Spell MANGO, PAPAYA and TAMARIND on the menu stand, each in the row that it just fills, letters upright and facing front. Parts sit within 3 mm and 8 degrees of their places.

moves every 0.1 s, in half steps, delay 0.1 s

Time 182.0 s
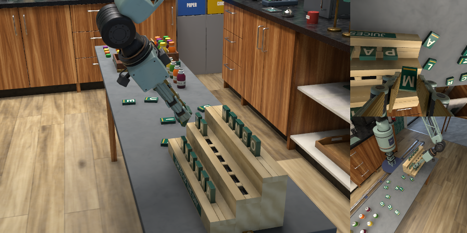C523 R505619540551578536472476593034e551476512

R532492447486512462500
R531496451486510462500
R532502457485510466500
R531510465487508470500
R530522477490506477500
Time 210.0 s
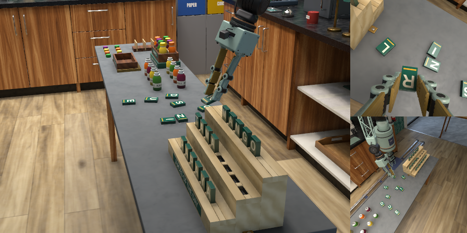C523 R532629609463593495447483583034e598441587

R463462425527500488500
R465466424527502488500
R466470425527500488500
R467472423525500486500
R463472423525504486500
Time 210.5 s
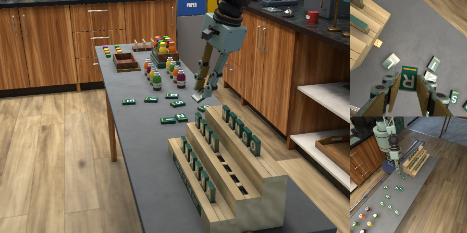C523 R523619589474595520444469577034e591432555

R469478417524506485500
R467476413525506484500
R469478412525508484500
R471484408523512482500
R475486406520516480500
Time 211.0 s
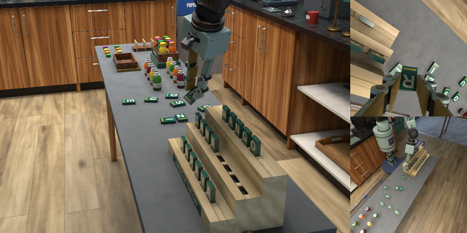C523 R514611563491589544443459572034e580435520

R478490406516518479500
R482496407514522478500
R490500410510524477500
R495504414506524475500
R499508422502526474500
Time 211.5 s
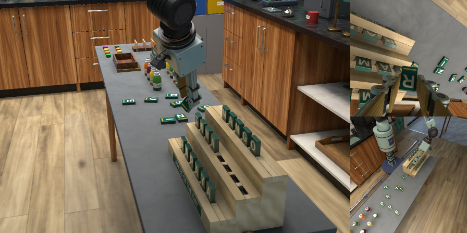C523 R510609540516583554449460576034e570447502

R502512427499526474500
R509514432495526474500
R513516435492524474500
R516518442489524472500
R521520446488524469500
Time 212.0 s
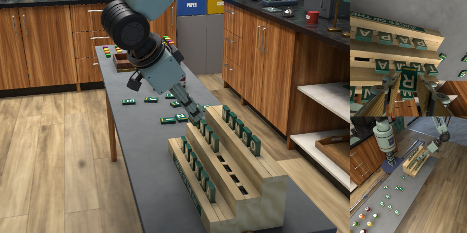C523 R512611517549575544460474588034e556470493

R523524450488522469500
R525526454487520470500
R525528459487520470500
R526532465488518473500
R525538476488514479500
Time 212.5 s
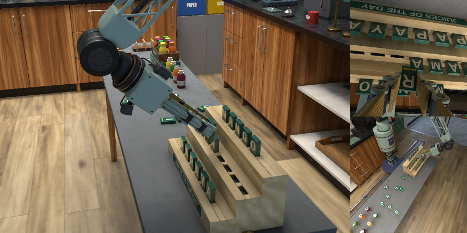C523 R519616503574562526472493596034e546491493

R524536488491510486500
R516530499
R506520502498502499500
R500508503
hold
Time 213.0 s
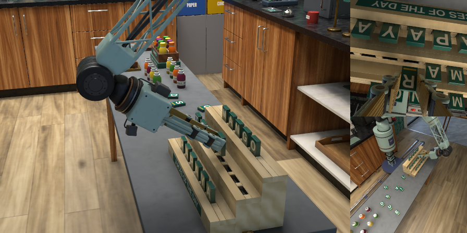C523 R523623500581556519477500597034e544499495

hold
hold
R500502500
R500506500
R500510500
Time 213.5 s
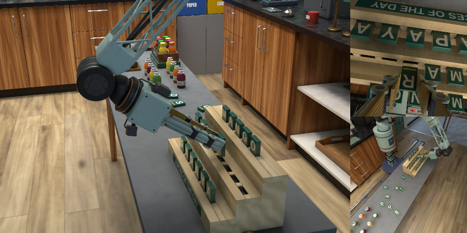C523 R523624500580556519477500597034e543499495

R502510501
R502510501
R500510500
R498512499
R500512500
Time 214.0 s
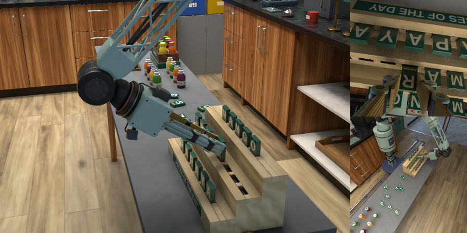C523 R523626500580556519477500597034e543500495

R500512500
R500510500
R499510502
R499510502
R500510500
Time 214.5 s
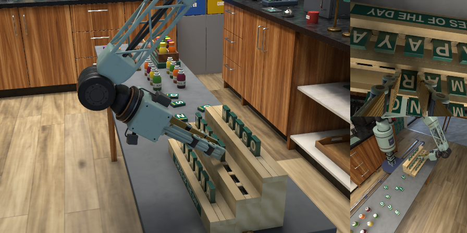C523 R523630500581556519476500597034e542503495

hold
hold
R500500500500500500500
hold
hold
hold
